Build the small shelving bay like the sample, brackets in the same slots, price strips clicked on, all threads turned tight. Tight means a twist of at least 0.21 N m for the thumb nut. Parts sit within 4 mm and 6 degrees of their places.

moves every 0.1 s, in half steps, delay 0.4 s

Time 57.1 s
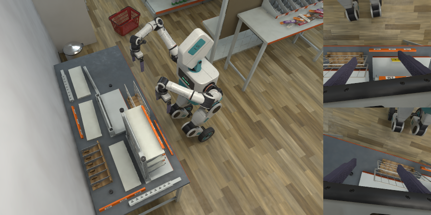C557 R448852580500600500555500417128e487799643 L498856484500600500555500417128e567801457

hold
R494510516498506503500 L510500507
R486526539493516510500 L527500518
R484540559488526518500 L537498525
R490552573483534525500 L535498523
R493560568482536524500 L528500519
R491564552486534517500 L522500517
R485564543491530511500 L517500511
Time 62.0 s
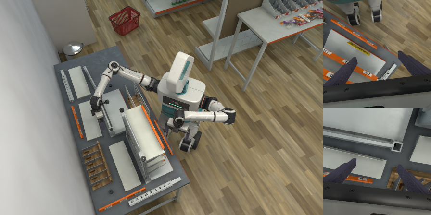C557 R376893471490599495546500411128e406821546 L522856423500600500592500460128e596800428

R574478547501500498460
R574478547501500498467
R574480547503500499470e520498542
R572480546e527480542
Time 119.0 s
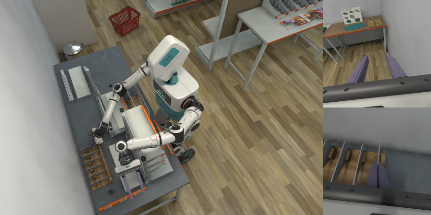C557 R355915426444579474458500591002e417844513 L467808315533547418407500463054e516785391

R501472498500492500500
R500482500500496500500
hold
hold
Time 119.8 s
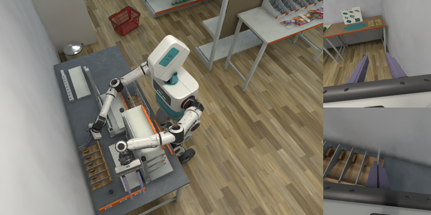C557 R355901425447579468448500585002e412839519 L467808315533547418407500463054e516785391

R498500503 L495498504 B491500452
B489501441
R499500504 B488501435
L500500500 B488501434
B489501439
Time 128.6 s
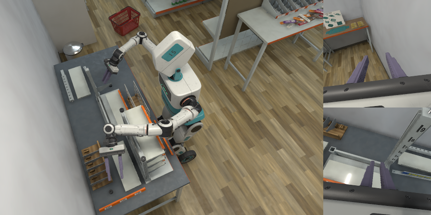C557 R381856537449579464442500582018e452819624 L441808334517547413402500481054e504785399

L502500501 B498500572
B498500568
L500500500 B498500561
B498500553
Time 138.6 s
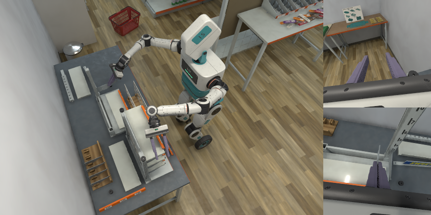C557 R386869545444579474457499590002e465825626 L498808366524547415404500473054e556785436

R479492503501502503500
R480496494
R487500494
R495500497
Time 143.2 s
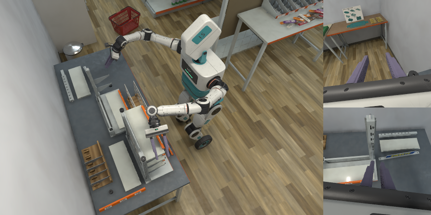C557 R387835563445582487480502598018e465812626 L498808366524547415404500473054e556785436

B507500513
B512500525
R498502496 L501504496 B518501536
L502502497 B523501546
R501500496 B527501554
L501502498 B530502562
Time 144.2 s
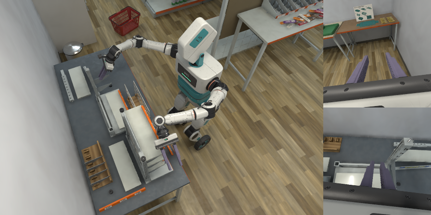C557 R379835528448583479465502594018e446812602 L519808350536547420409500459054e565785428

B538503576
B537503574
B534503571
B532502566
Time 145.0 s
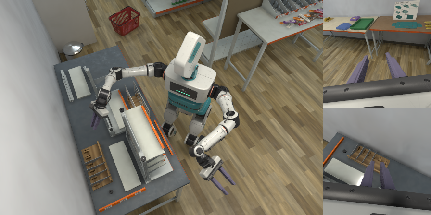C557 R386835422462583458428502569018e414811518 L590808323568547443436500423054e597785414

L497498501 B510500521
B505500510
R498500503 L494498501
hold
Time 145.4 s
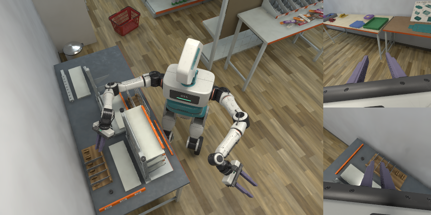C557 R400835386469583453417502556018e412811486 L617808321576547455449500414054e610785412

hold
hold
R482520519501504498500
R464540543502508497503
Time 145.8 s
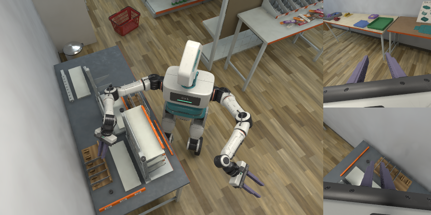C557 R404835378471583452415502553018e413812478 L623808322578547458453500412054e612785412

R450556556503512495500
R445564560503516495507
R445576552503518495500
R447584544505518496503
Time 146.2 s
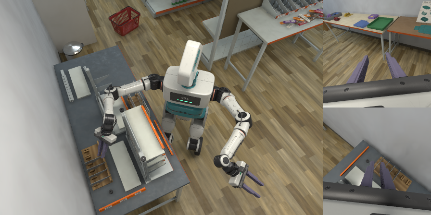C557 R403837380471583452416502554018e412812480 L623808322578547458453500412054e612785412

R449590533505520496500
R452594525505520496500
R454596518505520496500
R455596513505522496500
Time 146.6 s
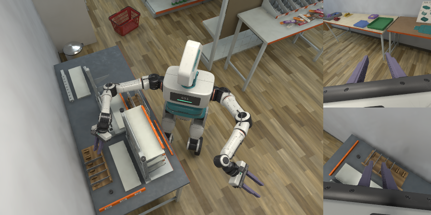C557 R391851392469585457423504563025e407818492 L623808322578547458453500412054e612785412

R457598510505524496500
R458598508505526496500
R466592508505526496500e510520468
R471580507506524499500
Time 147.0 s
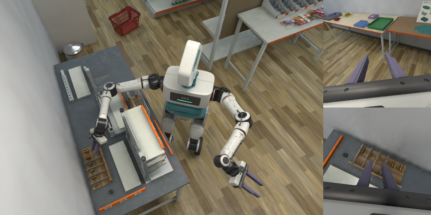C557 R382869398466587464432503573028e407823496 L623808322578547458453500412054e612785412

R481560504503518499500
R491544503503512499500
R496522502
hold
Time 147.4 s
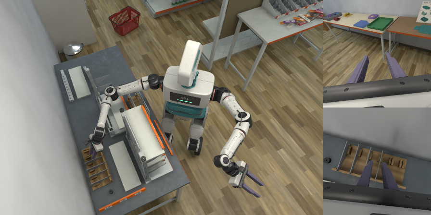C557 R371893400463590476449502586028e408828491 L623808322578547458453500412054e612785412

hold
hold
R502524501
R501546503
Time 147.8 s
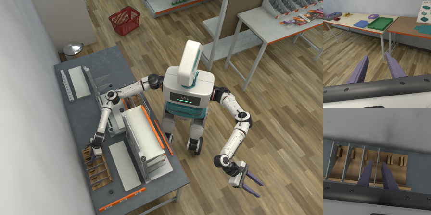C557 R369903401462591482458500591028e410831486 L623808322578547458453500412054e612785412

R502554501
R500550500
R500540500
R500530500
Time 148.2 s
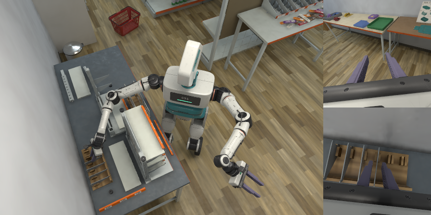C557 R369906401462591482457500591028e410832486 L623808322578547458453500412054e612785412

R500514500
hold
hold
R499500502500500500472
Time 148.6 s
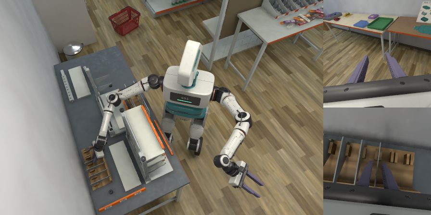C557 R369916401462591482458500591028e412836484 L623808322578547458453500412054e612785412

hold
R500500500
hold
hold
hold
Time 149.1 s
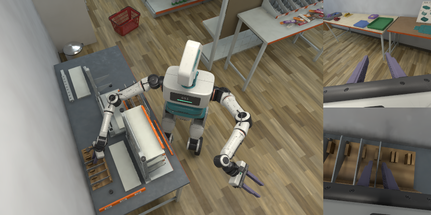C557 R369917401462591482457500591028e412837484 L623808322578547458453500412054e612785412

hold
hold
R500478500
R501454498
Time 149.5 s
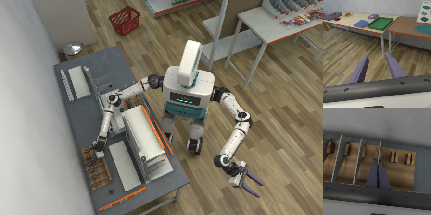C557 R369917401462591482457500591002e412837484 L623808322578547458453500412054e612785412

R501436498500498500500
R506426499501496498500
R514414497501494496500
R524406497500490493500
R534404496502488494500
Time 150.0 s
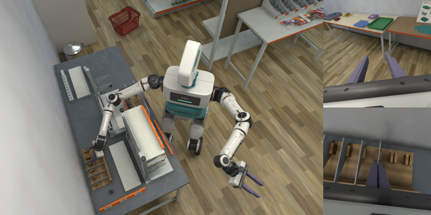C557 R369913401462590482457500590002e411835485 L623808322578547458453500412054e612785412

R543404497501486496500
R547406498501488498500
R547408498500490500500
R545408497500492500500e499466494
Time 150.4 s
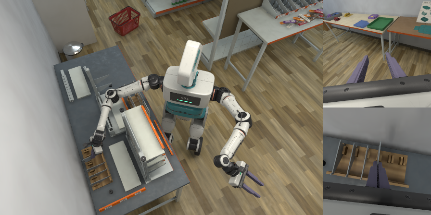C557 R372894401465592480453501588002e409829488 L623808322578547458453500412054e612785412

R545408497502494501500
R545406497501496503500
R544406496
R541406496499498502500
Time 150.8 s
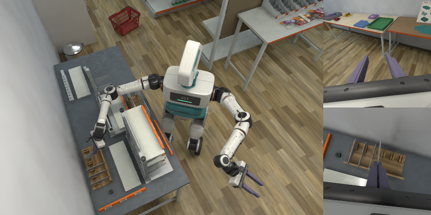C557 R382873400468592477445502583002e408823490 L623808322578547458453500412054e612785412

R542406495501498503500
R541404496
R541406496
R541406496499498502500e521440476
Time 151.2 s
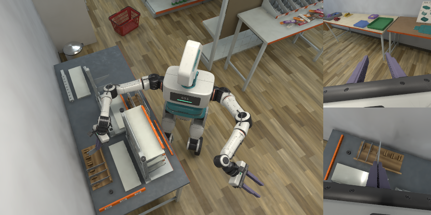C557 R392852400468592476442501582002e409816487 L623808322578547458453500412054e612785412

R541404496e524422485
R540404498e530416491
R541404496e538416490
R540404498e544416491
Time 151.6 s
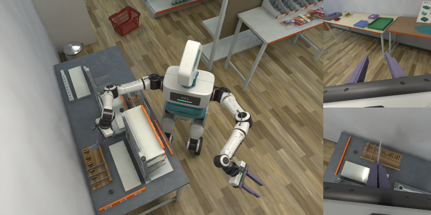C557 R401832399467591476441500581002e413808479 L623808322578547458453500412054e612785412

R538406497499500502500e551418493
R536412497e554424495
R531422497e554436495
R523442498e544450496
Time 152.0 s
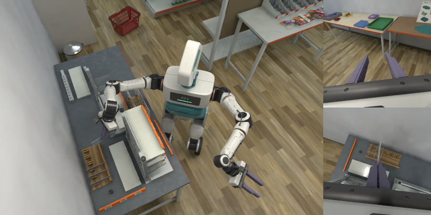C557 R410810398467591475441500580002e419790476 L623808322578547458453500412054e612785412

R516460498e533466498
R508480498e518482498
hold
hold
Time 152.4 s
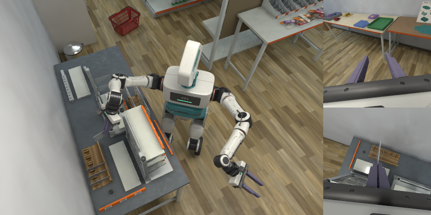C557 R418791398466591475441500580002e431773475 L623808322578547458453500412054e612785412

hold
hold
B494500507
B483500520
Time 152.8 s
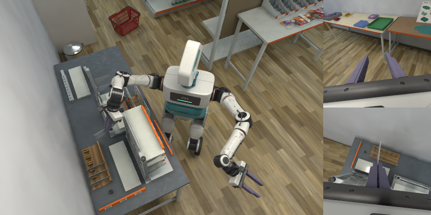C557 R420786397466591475441500580002e436769475 L623808322578547458453500412054e612785412

L504498505 B471499535
R507492504 L507496507 B461498548
B452498559
R502498501 L502500501 B446497566
R502498501499498502500 L502500504 B443496570
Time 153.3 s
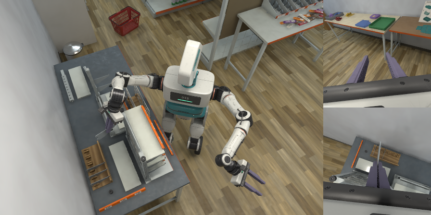C557 R423787396467591474439500579002e437769475 L628808326579547461455500411054e615785417

B442496572
B443496570
B447497566
L498498499 B453497558
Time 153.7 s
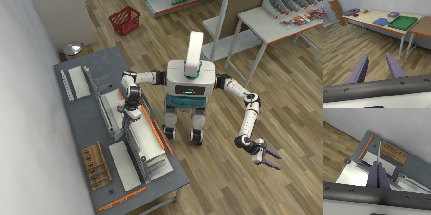C557 R448786397472591469426500567002e449769476 L663808364584547475471500404054e634785450

R498502499 B462498548
R497502498501500498500 L498500496 B472499536
L497502493 B483499522
R499504497 B493500508
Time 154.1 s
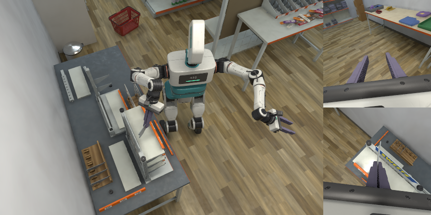C557 R478785405479590463413499549002e461769482 L694808418588547493492500400054e648785496

R497504498 L496502495 B493500499
B484500496
B472500496
B461501494
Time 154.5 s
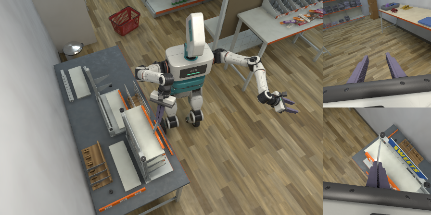C557 R493785411483591461408500539002e467769485 L706808449588547503504499400054e651785521

B452501493
B445500492
L499498502 B440500491
B436501490
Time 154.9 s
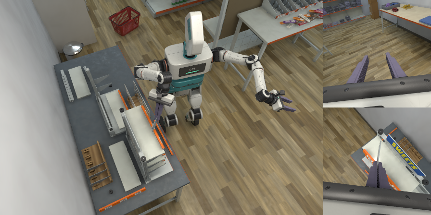C557 R489786417483591462408500539002e464769492 L703808453588547503503500400054e648785526

B435501489
B435501489
B437500490
B441500491
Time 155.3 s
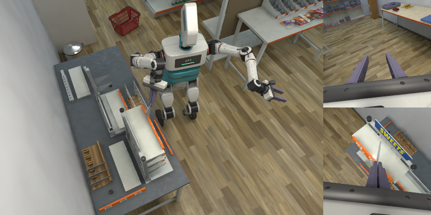C557 R479786441482591462409500542002e456769517 L694808472588547501501500400054e641785546

B448500492
B455501493
B464501494
B474500496
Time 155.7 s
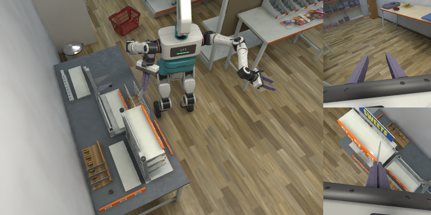C557 R468786472481591462410500545002e447769548 L683808495588547498497500400054e633785571

B485500497
R501502496502502501500 B495500497
B500500491
B501500480
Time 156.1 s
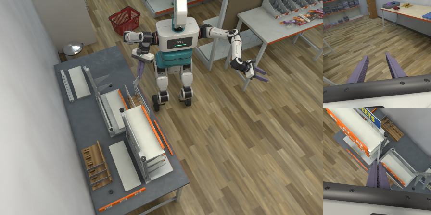C557 R460786493480591462411500546002e441769570 L676808512588547496495500400054e628785589

R494500501 L497498498 B500500466
B500500454
B499500444
R500500500 L498502499 B499500436
